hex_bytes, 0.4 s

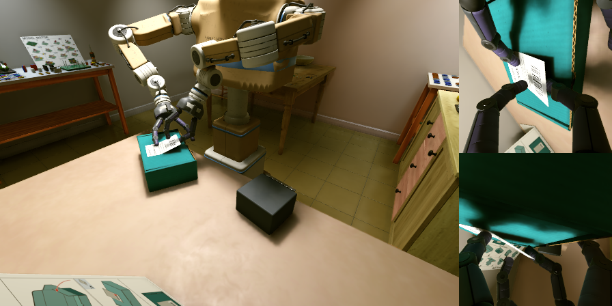R -192 388 683, 37 63 -69, 80 16 58, 123, tips 0 -71 145, 0 68 147. L -184 357 643, -51 78 -35, 76 60 23, 21, tips 0 19 146, 0 -19 147. Base. Camera 465, 1 54 84, 100 -2 0

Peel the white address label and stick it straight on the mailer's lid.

7AA75A7988008008000DD80081680F8008008007FE7FE804800800800D1D800800800800800800800800800
